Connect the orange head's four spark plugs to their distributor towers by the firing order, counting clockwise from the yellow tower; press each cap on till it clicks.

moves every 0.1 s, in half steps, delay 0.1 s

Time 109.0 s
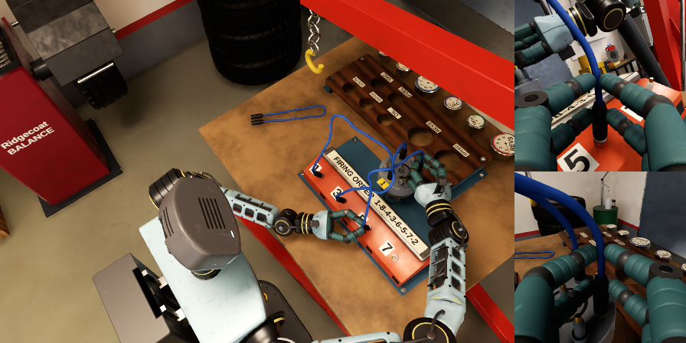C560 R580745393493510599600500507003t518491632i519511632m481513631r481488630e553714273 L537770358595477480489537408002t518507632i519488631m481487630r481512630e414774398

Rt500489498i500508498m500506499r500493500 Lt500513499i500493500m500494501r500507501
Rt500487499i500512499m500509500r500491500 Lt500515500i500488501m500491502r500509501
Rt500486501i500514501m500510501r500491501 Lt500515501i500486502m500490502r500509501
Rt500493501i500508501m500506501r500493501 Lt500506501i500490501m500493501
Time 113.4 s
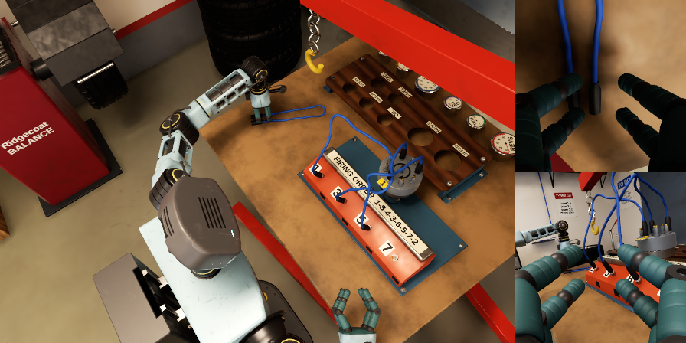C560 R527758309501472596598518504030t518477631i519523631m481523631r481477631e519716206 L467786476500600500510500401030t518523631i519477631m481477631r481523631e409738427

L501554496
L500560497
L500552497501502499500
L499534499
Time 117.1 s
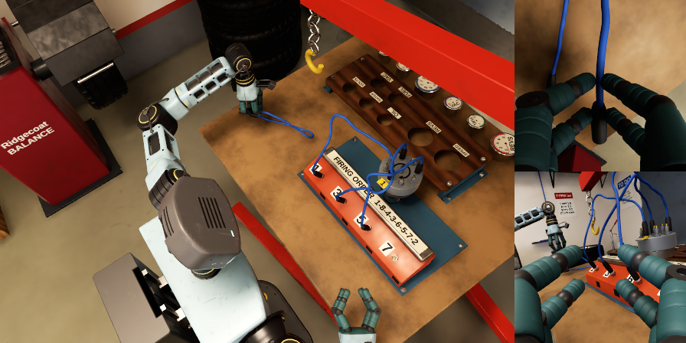C560 R527758309501472596598518504030t518477631i519523631m481523631r481477631e519716206 L462759460507600493481495402003t518507632i519488632m481486631r481511631e394725427

R497502500 L484400401488540486500e454428481
R494504503500498500500 L487404398488540486500e456424474
R492506506 L490408396488538486500e463426475
R489508506499498499500 L494412391486538486500
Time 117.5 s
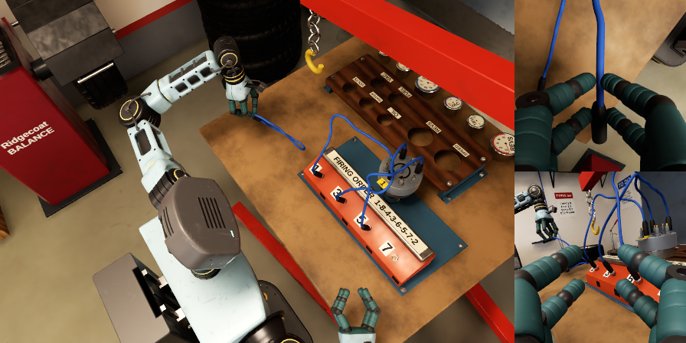C560 R527758310501472596598518504030t518477631i519523631m481523631r481477631e519716207 L459742444511598486458492410003t518507632i519488632m481486631r481511631e386712424

R487510507499498499500 L497416388487536485500e477448478
R486512509500498497500 L501416387487534485500e478438474
R483514509 L505420385487532485500e483432472
R483516509500498497500 L511422382486530486500e491442478
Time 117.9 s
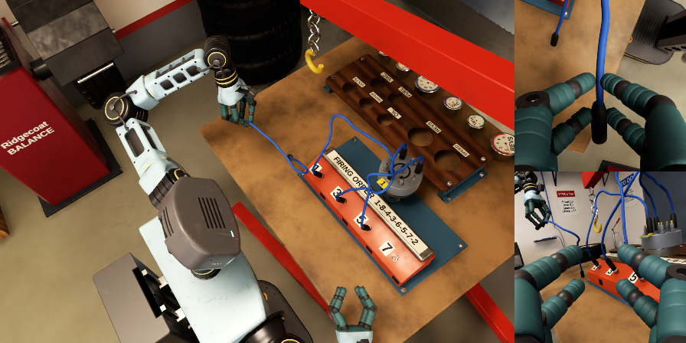C560 R525760311499472596598517506030t518477631i519523631m481523631r481477631e521717208 L459727426515596477439491421003t518507632i519488632m481486631r481511631e382702420

R482518510 L518426381486528486500e498448482
R480520512 L520430381487524485500e504448482
R480520512500498500500 L526434381487520485500e505442477
R479522510 L530436379488516486500e511440477
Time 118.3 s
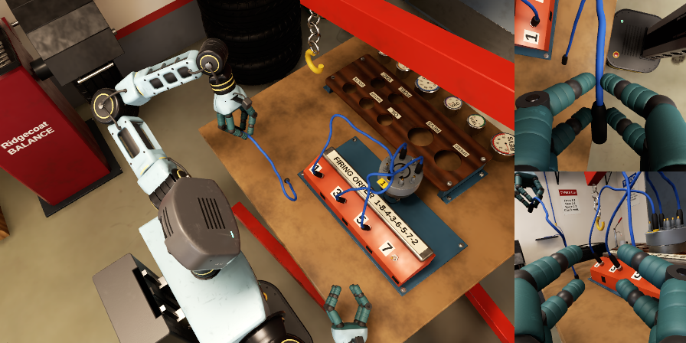C560 R522763313498472596599516506030t518477631i519523631m481523631r481477631e525720210 L461714406518593469426492433003t518507632i519488632m481486631r481511631e381691416

R478522512 L536438379488510486500
R476524513 L540440380491504486500
R478522515 L543446386493500487500
R478522515 L545452393494496489500
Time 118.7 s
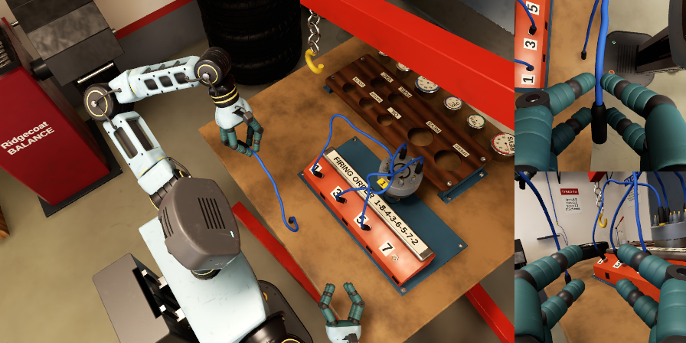C560 R519767315498472596598516507030t518477631i519523631m481523631r481477631e529724214 L467704385522590463421494439003t518507632i519488632m481486631r481511631e383680411

R480520514 L545460404496490490500
R480518514 L547466414496486490500
R483514514 L543472427497484492500
R483512517 L538476437500482494500
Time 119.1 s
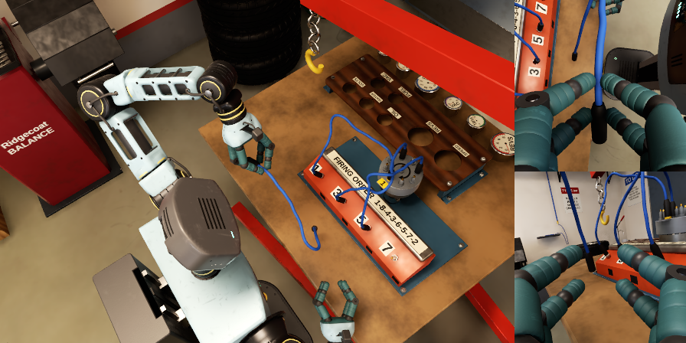C560 R515770318498472596598516507030t518477631i519523631m481523631r481477631e532728218 L475697369528589463424497435003t518507632i519488632m481486631r481511631e387668404

R486508517501500499500 L536480448501482496500e525468474
R488506519 L532484458501482496500e527478487
R490502519 L522488471500486497500e523488500
R492500520 L514492483500490497500e516492501
